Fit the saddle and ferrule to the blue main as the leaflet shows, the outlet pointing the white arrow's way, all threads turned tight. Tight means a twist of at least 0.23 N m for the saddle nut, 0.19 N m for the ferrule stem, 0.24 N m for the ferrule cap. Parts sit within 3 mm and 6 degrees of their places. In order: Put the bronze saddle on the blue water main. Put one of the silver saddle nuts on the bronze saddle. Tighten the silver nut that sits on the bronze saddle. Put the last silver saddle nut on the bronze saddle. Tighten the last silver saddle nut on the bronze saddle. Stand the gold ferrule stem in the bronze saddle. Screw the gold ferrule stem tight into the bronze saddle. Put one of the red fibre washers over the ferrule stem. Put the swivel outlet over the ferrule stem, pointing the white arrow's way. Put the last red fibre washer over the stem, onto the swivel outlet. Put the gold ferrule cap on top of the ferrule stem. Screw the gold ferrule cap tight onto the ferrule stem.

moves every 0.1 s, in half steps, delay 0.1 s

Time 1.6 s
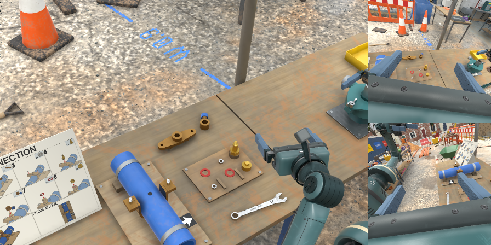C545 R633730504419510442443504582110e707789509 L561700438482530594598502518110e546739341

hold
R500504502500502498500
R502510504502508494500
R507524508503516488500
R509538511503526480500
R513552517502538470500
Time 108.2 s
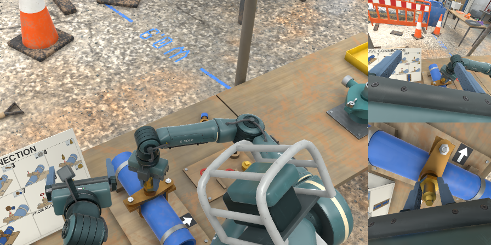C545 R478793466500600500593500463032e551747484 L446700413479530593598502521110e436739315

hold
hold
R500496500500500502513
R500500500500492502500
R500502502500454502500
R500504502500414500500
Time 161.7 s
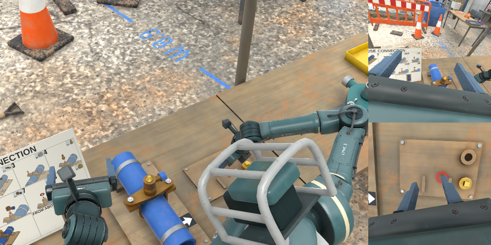C545 R544812506473594520560500580049e633744487 L446700413479530593598502521110e435739315

R523536516500480498500
R505530510500490498500
R498518504
hold
hold
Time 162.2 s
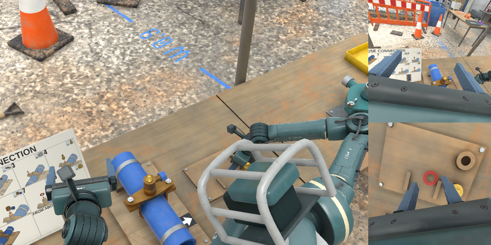C545 R548820509471594516549500587049e635747486 L446700413479530593598502521110e435739315

R496510502
R492522505
R488534505
R486540507502500502500
R490534507
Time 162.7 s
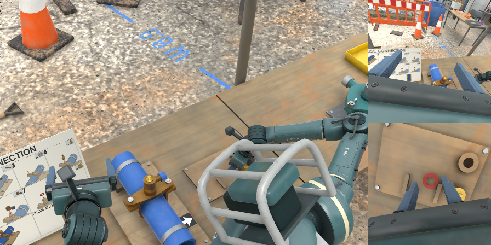C545 R546825510471594516549500587049e631749488 L446700412479530593598502521110e435739315

R494522502
R496512502
R498506502
R498504502
hold
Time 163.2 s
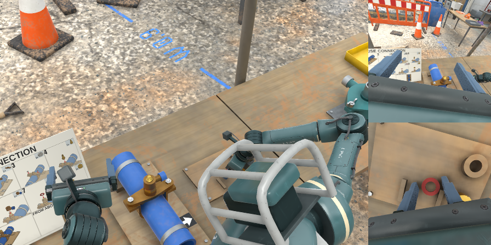C545 R545830511470594517549500587049e630750489 L446700412479530593598502521110e435739315

hold
R498504502500500500482
hold
hold
hold
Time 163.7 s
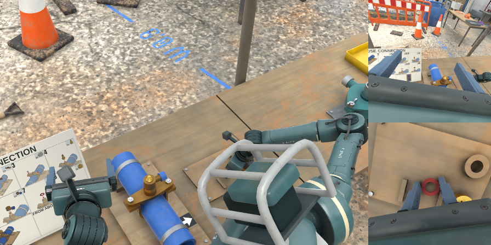C545 R544830511470594516549501587037e630750489 L446700412479530593598502521110e435739315

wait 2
R500498500502500500490
R502486500
R498466498e500482498
R492448495
R475438484500498500500
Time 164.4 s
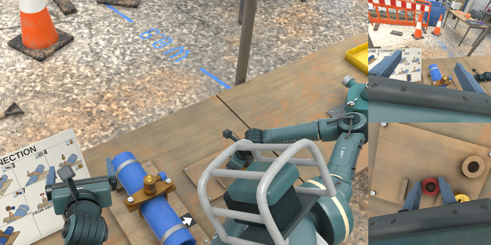C545 R544824511470594517549500587037e630747489 L446700413479530593598502521110e435739315

R454434471500494500500
R437432460500490500500
R429428455498490500500
R426426453498490500500e439460516
R424424451500490500500e435456513
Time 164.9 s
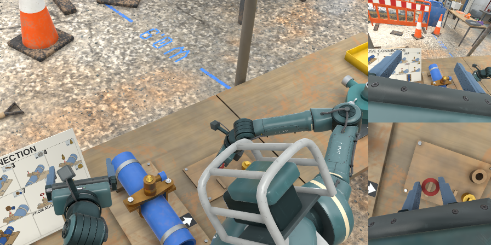C545 R529806501469594514542500591037e618738493 L446700412479530593598502521110e435739315

R424426451500490502500e432454507
R424424453500490502500e434456503
R424422453500490502500e430454497
R426426451500490500500
R422432449500490500500
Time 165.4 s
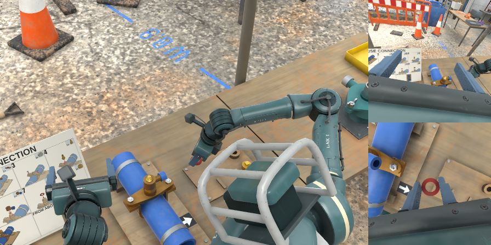C545 R508785488467594512533500594037e599726493 L446700413479530593598502521110e435739315

R416444446498488502500
R412464444500488502500
R410486442500490502500
R416500448500492502500
R433506457500492502500e432494477
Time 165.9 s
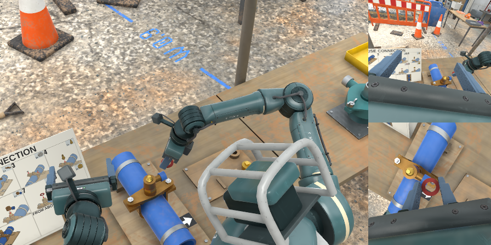C545 R485774472466594508524501597037e574721488 L446700412479530593598502521110e435739315

R456512471
R477516486
R492516497
R498508500500498500500
hold
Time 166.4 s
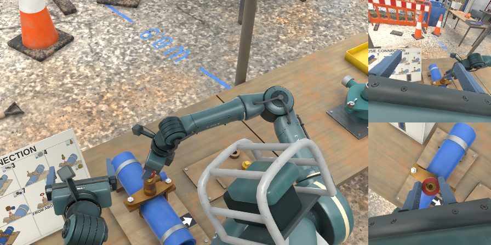C545 R476778467465593507521501598037e567722486 L446700413479530593598502521110e435739315

hold
hold
R502502500
R502506500498500500500
R502508498
R500510500
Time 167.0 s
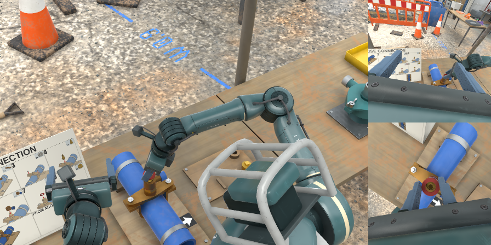C545 R476779467465593506520502598037e567722486 L446700413479530593598502521110e435739315

R500510500
R500510500
R500510500
R500508500
R500508500
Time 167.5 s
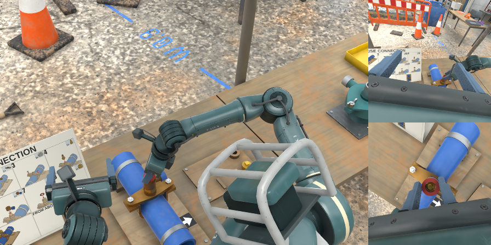C545 R476781467465593506520502598037e567723487 L446700412479530593598502521110e435739315

R500510500
R500510500
R500510500
R500508500
hold
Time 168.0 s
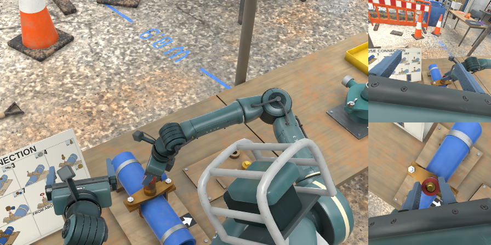C545 R476783467465593506520502598037e567724487 L446700412479530593598502521110e435739315

hold
R500502500500500500512
hold
hold
hold
hold
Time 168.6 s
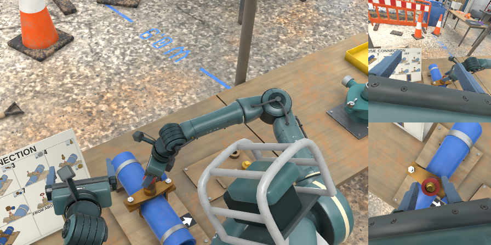C545 R476784467465593506520501598049e567724487 L446700412479530593598502521110e435739315

R500488500
R500472500
R502454502
R506446504
R521462513500500498500
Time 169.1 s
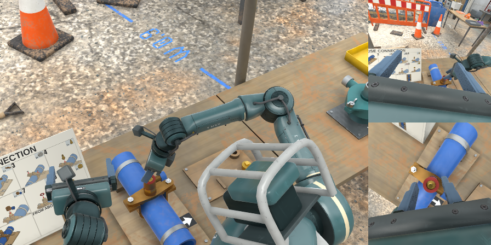C545 R477775467465593506520501598049e568721486 L446700412479530593598502521110e435739315

R542484523500500494500
R567504537497498492500
R586514550497498490500
R596524557499498488500
R598532559499496488500e585518518
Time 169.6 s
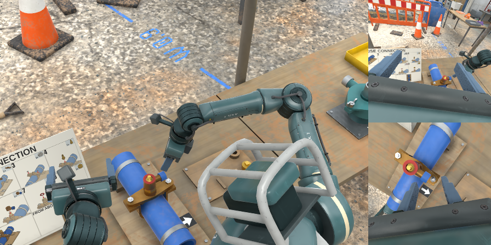C545 R496776478471596505519501598049e585723491 L446700413480530593598502521110e435739315

R600542559499496488500
R598550557499498486500
R594556553497498486500
R592558554497496488500
R592560554499496488500e568532497
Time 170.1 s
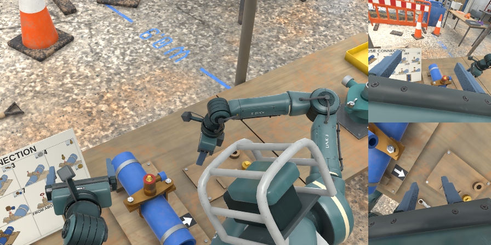C545 R523789494482598502516501599049e608732494 L446700412480530593598502521110e435739315

R592560554499498486500e560528494
R592560554499498486500e559528490
R592560556499496488500e557530488
R592560556499496488500e553530486
R592560552499498488500e547526485
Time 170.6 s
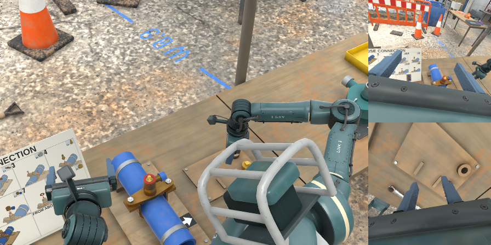C545 R548806509493600500512501599049e624740491 L446700412479530593598502521110e435739315

R577552543501498488500
R559546534501498492500
R534536522500500496500
R515528509500500498500
R502516502
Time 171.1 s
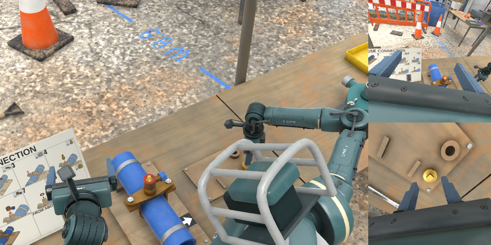C545 R562818516499600500511500599049e630745489 L446700413479530593598502521110e435739315

hold
hold
hold
R500510500
R500522500500498498500
R500536500500496498500
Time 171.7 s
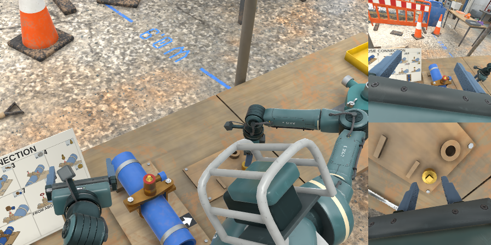C545 R562820516500600500511500599049e629746489 L446700412479530593598502521110e435739315

R498544500500496500500
R500540498
R500528500500498500500
R500512500
R500504500
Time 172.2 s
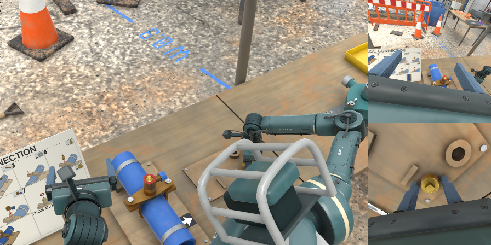C545 R562829516500600500508500600049e627749490 L446700412479530593598502521110e435739315

hold
hold
R500500500500500500460
R500500500500500500460
R500500500500500500460
R500500500500500500463
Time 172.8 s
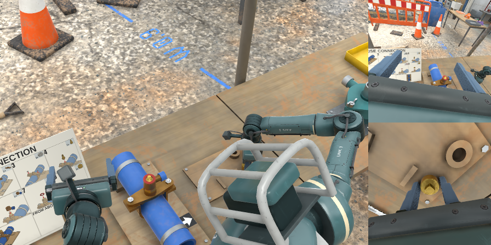C545 R562830516500600500508500600036e627749490 L446700412479530593598502521110e435739315

R500496500
R500486500
R498470500
R494452496
R487436491e500476498
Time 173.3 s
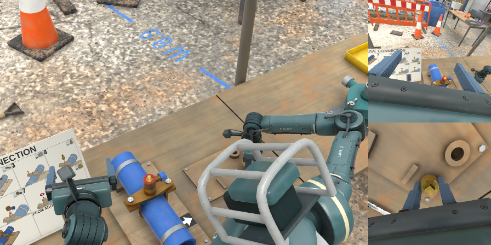C545 R561825516500600500508500600035e628747490 L446700413479530593598502521110e435739315

R464436476500496500500e482470505
R437440462500492500500
R418438452500492500500
R412434446498492500500
R410432442498490500500
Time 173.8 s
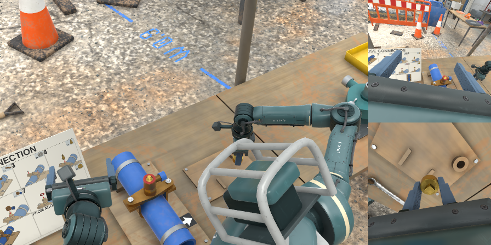C545 R547808507500600500503500600035e617739493 L446700413479530593598502521110e435739315

R410434444500490500500e422458510
R410434444500490502500e420458504
R408432444498490502500e416460498
R408434444498490500500e411462492
R408436444500492500500e409464486
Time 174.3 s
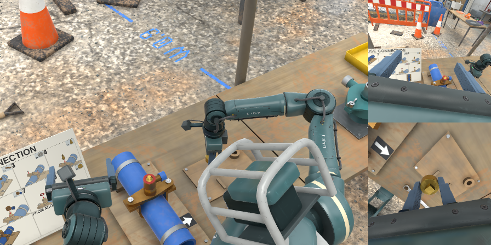C545 R521789492500600499493501600035e594728494 L446700413479530593598502521110e435739315

R406444443500492502500e406466479
R401452439500490502500
R401464437500490500500
R401474439500490500500
R414484446498492502500
